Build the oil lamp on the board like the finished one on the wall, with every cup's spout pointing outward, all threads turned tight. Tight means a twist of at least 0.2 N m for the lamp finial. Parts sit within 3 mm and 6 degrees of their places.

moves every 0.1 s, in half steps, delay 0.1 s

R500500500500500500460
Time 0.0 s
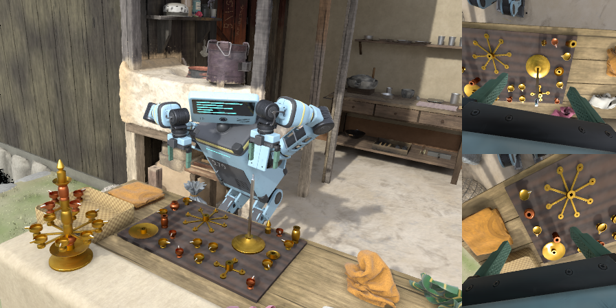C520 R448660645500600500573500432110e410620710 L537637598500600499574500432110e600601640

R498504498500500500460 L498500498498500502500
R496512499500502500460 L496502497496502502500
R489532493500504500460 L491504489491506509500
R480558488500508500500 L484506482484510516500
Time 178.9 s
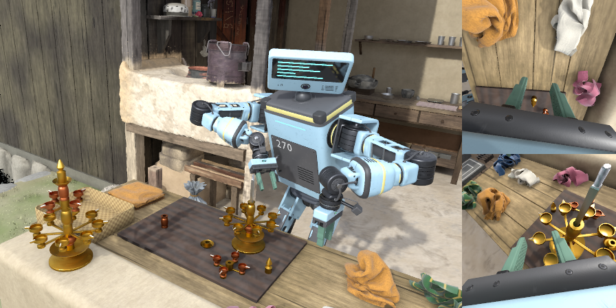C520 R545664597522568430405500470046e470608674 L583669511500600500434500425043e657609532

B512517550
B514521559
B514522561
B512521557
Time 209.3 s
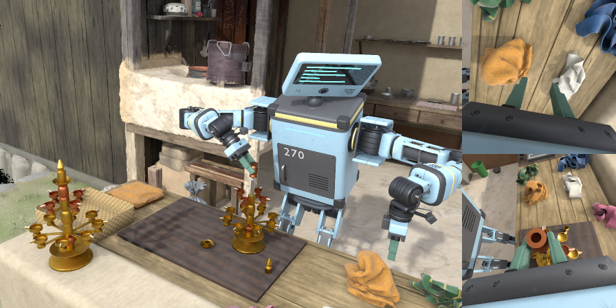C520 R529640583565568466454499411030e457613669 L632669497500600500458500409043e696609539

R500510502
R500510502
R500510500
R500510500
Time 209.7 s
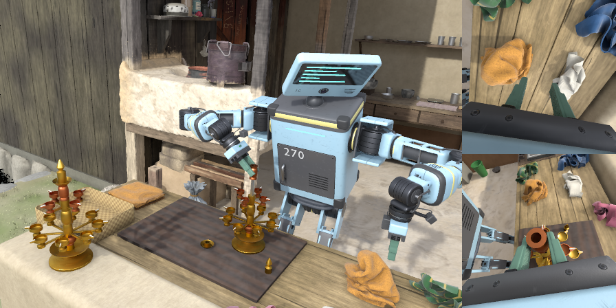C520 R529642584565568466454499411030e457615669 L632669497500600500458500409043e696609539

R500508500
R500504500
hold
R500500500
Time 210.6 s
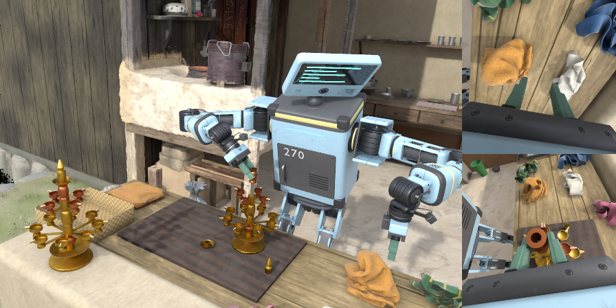C520 R529646583565568466454499411030e457616670 L632669497500600500458500409043e696609539

R498564500500502500500
R498556500
R500536502
R500518500
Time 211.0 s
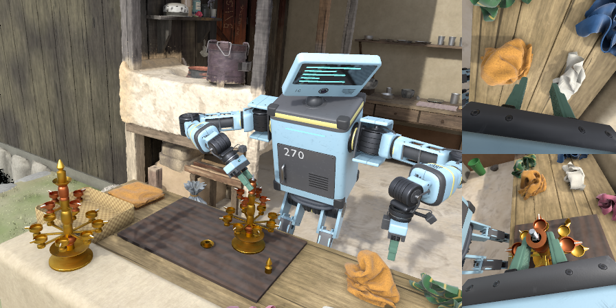C520 R528658583564568465453499412030e458621670 L632669497500600500458500409043e696609539

R500508500
R500502500
hold
hold
R500500500500500500513
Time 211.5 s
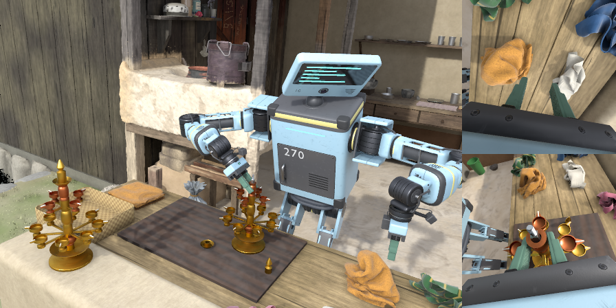C520 R529660583564568465453499412030e458622671 L632669497500600500458500409043e696609539

hold
hold
hold
R496496502
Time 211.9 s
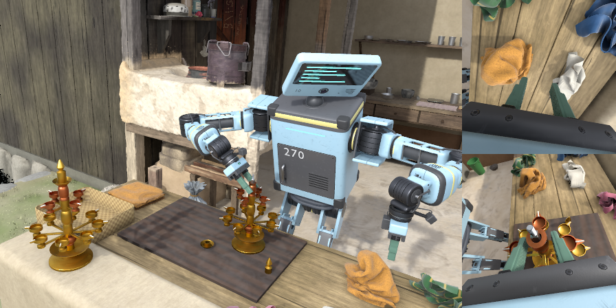C520 R529660583564568465453499412043e458622671 L632669497500600500458500409043e696609539

R489488505e497486510
R479466511
R470440516
R471418514
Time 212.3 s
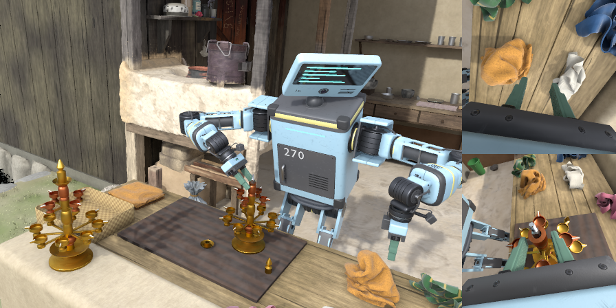C520 R525654585564568465453499412043e457619673 L632669497500600500458500409043e696609539

R481404506
R476414499500498500529
R451442492
R422472485
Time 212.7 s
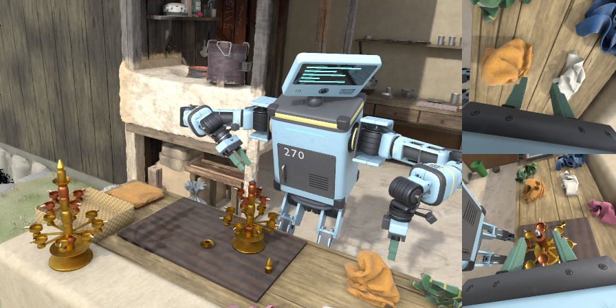C520 R519636586564568466454499411056e457613676 L632669497500600500458500409043e696609539

R401490484
R393500483e500496502
R393500481
R403510482
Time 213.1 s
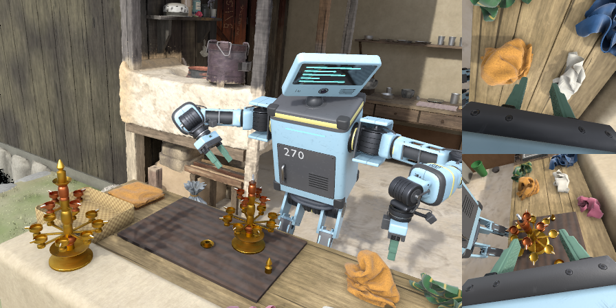C520 R497633583565568466454499411072e457612677 L632669497500600500458500409043e696609539

R420528486
R444554491
R473584495
R492604499
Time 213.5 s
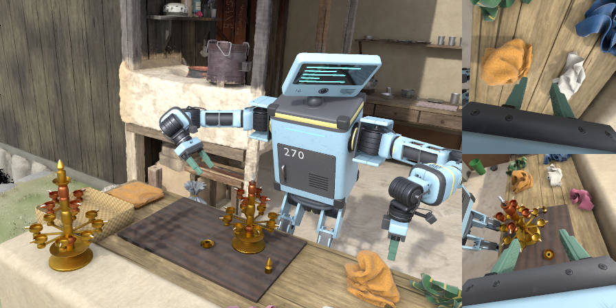C520 R482642581565568466454499411072e457615675 L632669497500600500458500409043e696609539

R498608500
R500608500e504530501
R502610500e503528496
R500610500
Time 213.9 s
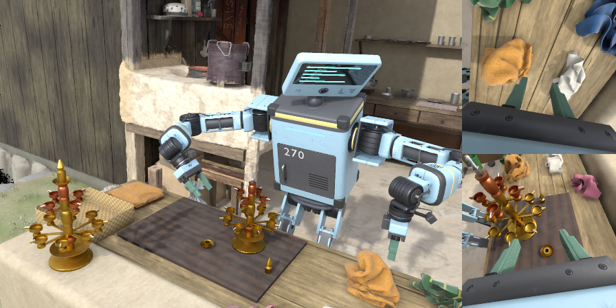C520 R481666581565568466454499411072e458622675 L632669497500600500458500409043e696609539

R500610500
R500606500
R500610500
R500608500
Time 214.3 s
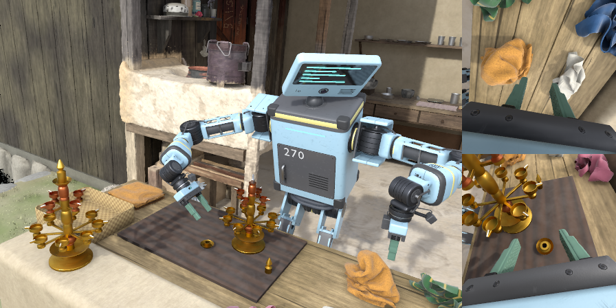C520 R481690581565568466454499411072e459631673 L632669497500600500458500409043e696609539

R500604500e515540476
R500584500
R500552500
R500526500
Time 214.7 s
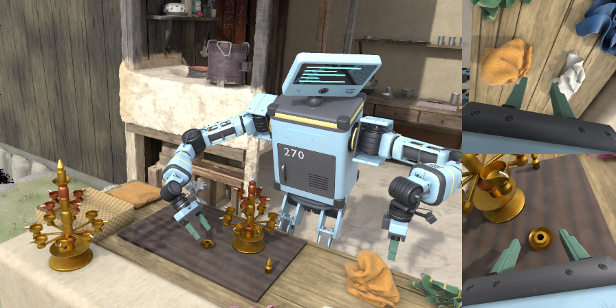C520 R481710581565568466454499411072e463640668 L632669497500600500458500409043e696609539

R500508500
hold
hold
R504506498502500500500
R509514495
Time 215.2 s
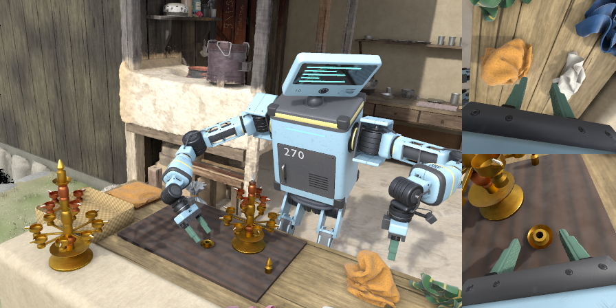C520 R481712581564568466454499411072e463642667 L632669497500600500458500409043e696609539

R519528492
R525536489
R519528492
R507512495
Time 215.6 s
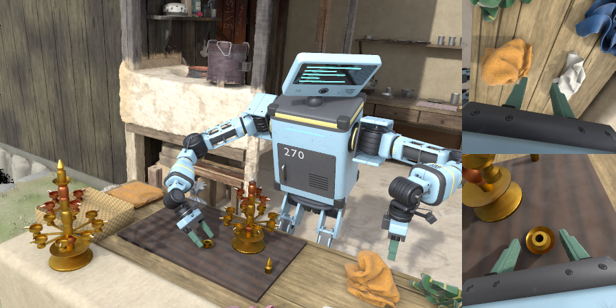C520 R485718579565569467454500411072e465645664 L632669497500600500458500409043e696609539

R504504498
hold
hold
R500500500500500500460
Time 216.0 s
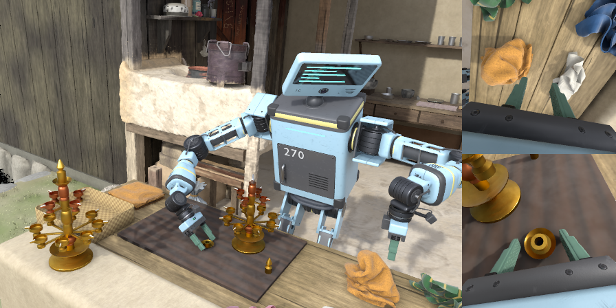C520 R486720578565569467454500411072e466646663 L632669497500600500458500409043e696609539

R500500500500500500460
R500500500500500500460
R500500500500500500460
R500498500500500500490
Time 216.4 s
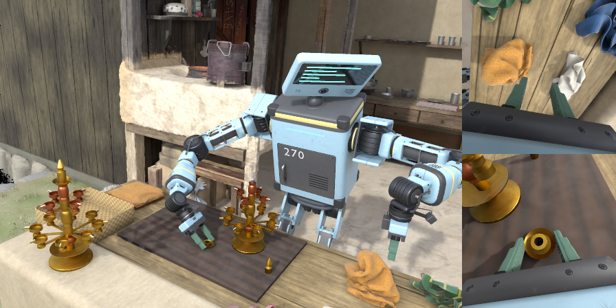C520 R486720578565569467454500411053e466646663 L632669497500600500458500409043e696609539

R500492500500500500490
R498480502500500500490
R495452507
R494424513
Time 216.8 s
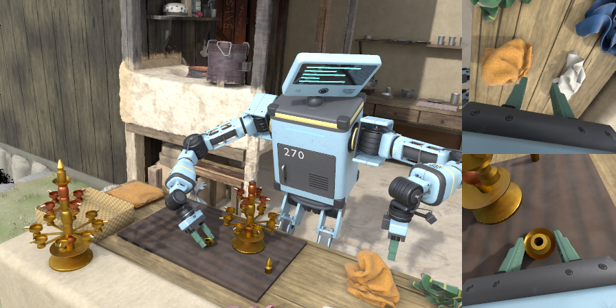C520 R486716579565569467454500411053e465645664 L632669497500600500458500409043e696609539

R490408519
R491402523e479446539
R489398524e483444538
R491398523
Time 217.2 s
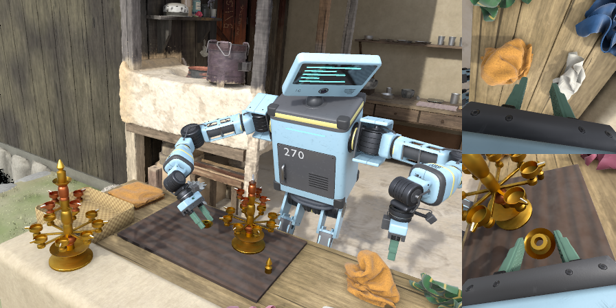C520 R484696583564569466454500411053e461635672 L632669497500600500458500409043e696609539

R497400523
R509404521
R527408519
R544412517
